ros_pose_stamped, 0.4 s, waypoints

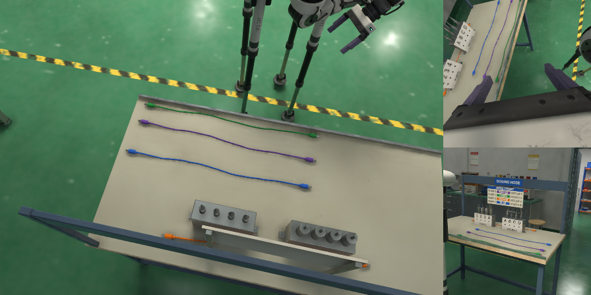R 451 61 1166, 17 -70 -69, -98 -9 -16, 110. Base. Camera 1267 -488 2149, -41 6 -91, 13 99 1
pose: {position: {x: 0.4510, y: 0.0613, z: 1.1655}, orientation: {x: 0.655, y: -0.644, z: 0.336, w: 0.208}}
gripper: {position: 0.1100}
base: {forward: 0.0000, left: 0.0000, turn_left: 0.000}

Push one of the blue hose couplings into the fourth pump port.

pose: {position: {x: 0.4521, y: 0.0605, z: 1.1650}, orientation: {x: 0.656, y: -0.644, z: 0.335, w: 0.208}}
base: {forward: 0.0210, left: -0.0100, turn_left: -0.164}
